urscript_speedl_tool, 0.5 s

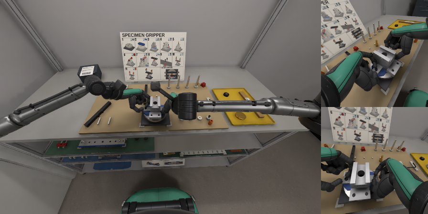R 20 380 331, -41 89 18, 37 -1 93, 3, tips 17 33 105, 18 59 108, 7 44 69, -10 40 62, -22 40 56. L -70 380 328, 41 89 -22, -49 1 -87, 2, tips 17 -34 106, 25 -58 109, 7 -43 69, -9 -41 62, -21 -40 55. Base. Head -3 40. Camera 455, 1 75 67, 100 -1 0

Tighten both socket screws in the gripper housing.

speedl(in_tool([-0.002, -0.003, 0.003, 0.70, 0.00, -1.35]), a=5) # right
rq_move(245) # right
set_thumb([0.000, 0.000, 0.000]) # right
set_index([0.000, 0.005, 0.000]) # right
set_middle([0.000, 0.000, 0.004]) # right
set_ring([0.000, 0.000, 0.002]) # right
set_little([0.000, 0.000, 0.002]) # right
speedl(in_tool([0.000, -0.002, -0.002, 0.70, 0.01, -1.35]), a=5) # left
rq_move(243) # left
set_thumb([0.002, 0.000, 0.000]) # left
set_index([-0.008, 0.002, -0.001]) # left
set_middle([0.000, 0.000, 0.005]) # left
set_ring([-0.002, 0.000, 0.004]) # left
set_little([-0.001, 0.000, 0.004]) # left
set_base([0.000, 0.000, 0.000])
set_head([0.00, 0.00])
